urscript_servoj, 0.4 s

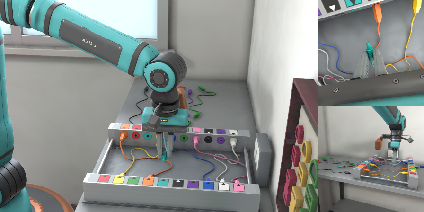R joints 16 0 108 1 72 -106, 625 -160 79, 0 1 -100, -100 0 0, 12. Camera 712 -1121 651, -10 91 -41, 99 11 0
servoj([0.2789, 0.0074, 1.8820, 0.0090, 1.2535, -1.8481])
rq_move(226)

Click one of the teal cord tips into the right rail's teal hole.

servoj([0.3506, 0.0518, 1.8884, 0.0034, 1.1986, -1.9187])
rq_move(254)
